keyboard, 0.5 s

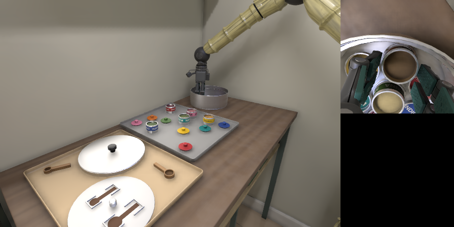R 171 360 1103, -1 100 -1, 21 1 98, 57. Base. Camera 408, -1 40 92, 100 1 0

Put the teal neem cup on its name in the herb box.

> r7
